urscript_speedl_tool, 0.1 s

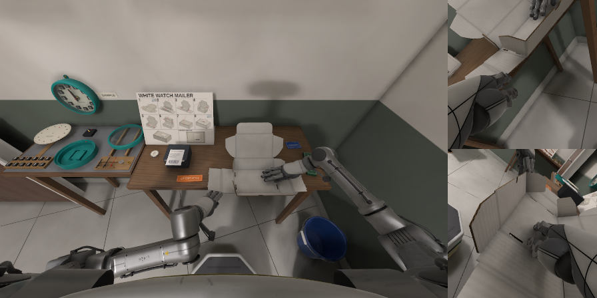R 312 695 384, -4 100 1, -100 -4 3, 40, tips 30 105 101, 29 155 104, 4 166 110, -19 156 105. L -65 683 208, -3 100 -8, -38 -8 -92, 38, tips 31 -105 101, 29 -155 105, 6 -163 113, -18 -153 110. Base. Head 0 49. Camera 1478, 0 75 66, 100 0 0

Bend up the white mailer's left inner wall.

speedl(in_tool([0.000, 0.000, 0.000, 0.00, 0.00, 0.00]), a=5) # right
rq_move(195) # right
set_thumb([0.000, 0.000, 0.000]) # right
set_index([0.000, 0.000, 0.000]) # right
set_middle([0.000, 0.000, 0.000]) # right
set_ring([0.000, 0.000, 0.000]) # right
speedl(in_tool([-0.073, -0.020, -0.057, 0.16, 0.03, 0.50]), a=5) # left
rq_move(158) # left
set_thumb([0.000, 0.000, 0.000]) # left
set_index([0.000, 0.000, 0.000]) # left
set_middle([0.000, 0.000, 0.000]) # left
set_ring([0.000, 0.000, 0.000]) # left
set_base([0.000, 0.000, 0.00])
set_head([0.00, 0.00])
